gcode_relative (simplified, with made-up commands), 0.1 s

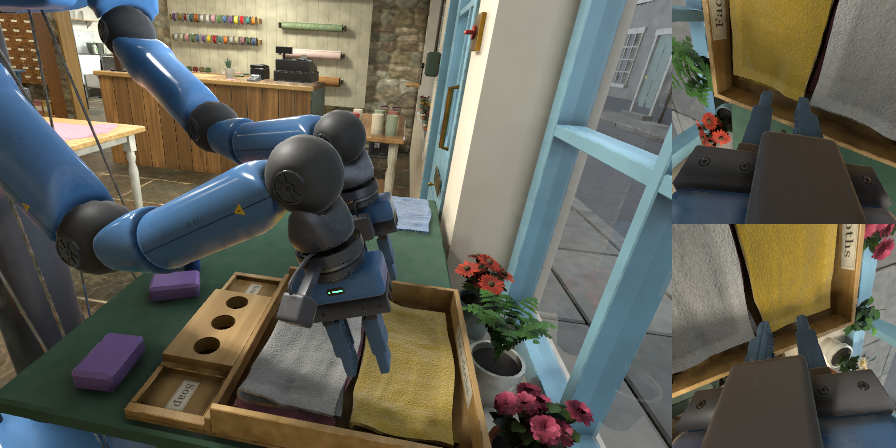R 701 -329 871, 35 0 -94, 94 -2 35, 28. L 705 -131 870, 35 0 -94, -94 2 -35, 28. Base. Camera 703 -676 1189, -12 91 -40, 99 16 6

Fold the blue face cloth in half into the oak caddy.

T1 G91 G1 X-1.4 Y9.9 Z10.5 A0.0 B0.6 C0.0 S33.0
T2 G91 G1 X-1.5 Y10.3 Z10.4 A0.0 B0.7 C0.0 S33.4
